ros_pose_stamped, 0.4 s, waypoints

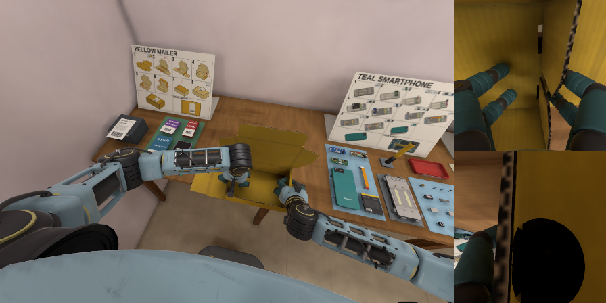R 428 -158 31, 76 -5 -65, 7 100 0, 8, tips 19 -7 129, 19 17 128, -19 16 129, -19 -5 129. L 415 54 22, 17 8 -98, 3 100 8, 44, tips 19 29 131, 19 -32 130, -19 -26 130, -19 29 130. Base. Head 12 55. Camera 129 22 628, 56 12 -82, 21 -98 0
right_pose: {position: {x: 0.4283, y: -0.1582, z: 0.0315}, orientation: {x: 0.031, y: 0.909, z: -0.013, w: 0.416}}
right_gripper: {position: 0.0080}
right_thumb: {thumb_x: 0.0186, thumb_y: -0.0072, thumb_z: 0.1287}
right_index: {index_x: 0.0186, index_y: 0.0170, index_z: 0.1280}
right_middle: {middle_x: -0.0186, middle_y: 0.0156, middle_z: 0.1293}
right_ring: {ring_x: -0.0186, ring_y: -0.0053, ring_z: 0.1289}
left_pose: {position: {x: 0.4147, y: 0.0543, z: 0.0221}, orientation: {x: 0.018, y: 0.995, z: 0.041, w: 0.086}}
left_gripper: {position: 0.0443}
left_thumb: {thumb_x: 0.0188, thumb_y: 0.0289, thumb_z: 0.1305}
left_index: {index_x: 0.0186, index_y: -0.0316, index_z: 0.1299}
left_middle: {middle_x: -0.0186, middle_y: -0.0255, middle_z: 0.1300}
left_ring: {ring_x: -0.0186, ring_y: 0.0294, ring_z: 0.1304}
base: {forward: 0.0000, left: 0.0000, turn_left: 0.000}
head: {pan: 0.209, tilt: 0.959}

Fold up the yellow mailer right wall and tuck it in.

right_pose: {position: {x: 0.4296, y: -0.1580, z: 0.0245}, orientation: {x: 0.034, y: 0.902, z: -0.015, w: 0.431}}
right_gripper: {position: 0.0087}
right_thumb: {thumb_x: 0.0185, thumb_y: -0.0053, thumb_z: 0.1277}
right_index: {index_x: 0.0186, index_y: 0.0200, index_z: 0.1290}
right_middle: {middle_x: -0.0186, middle_y: 0.0087, middle_z: 0.1263}
right_ring: {ring_x: -0.0186, ring_y: 0.0016, ring_z: 0.1257}
left_pose: {position: {x: 0.4154, y: 0.0549, z: 0.0242}, orientation: {x: 0.018, y: 0.995, z: 0.041, w: 0.086}}
left_gripper: {position: 0.0458}
left_thumb: {thumb_x: 0.0188, thumb_y: 0.0310, thumb_z: 0.1307}
left_index: {index_x: 0.0186, index_y: -0.0314, index_z: 0.1315}
left_middle: {middle_x: -0.0186, middle_y: -0.0297, middle_z: 0.1307}
left_ring: {ring_x: -0.0186, ring_y: 0.0302, ring_z: 0.1312}
base: {forward: 0.0001, left: 0.0002, turn_left: 0.000}
